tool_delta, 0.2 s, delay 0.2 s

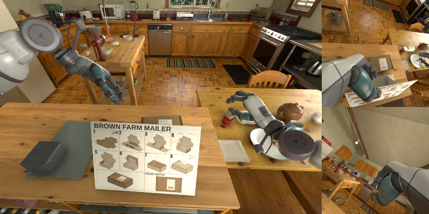R 324 401 470, -25 57 78, -17 -82 54, 18, tips 21 38 153, 30 77 155, 6 77 154. L -158 292 384, 61 61 -51, -4 -62 -79, 35, tips 21 -31 153, 30 -86 154, 6 -86 154. Base. Head 9 41. Camera 649, 0 66 75, 100 0 0

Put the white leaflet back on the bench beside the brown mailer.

R499500501t500500500i500500500 L496500492500500500501t500500500i500500500m500499500 B500500500
